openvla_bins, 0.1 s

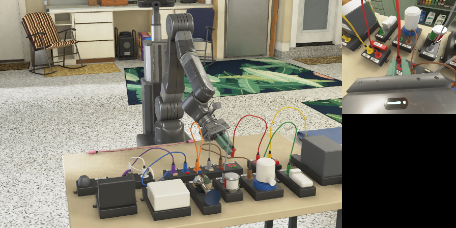R 215 130 1674, 58 74 -34, -69 22 -69, 13. Base. Camera 710, -1 -95 -30

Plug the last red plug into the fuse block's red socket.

128 131 129 127 130 127 1 128 128 128
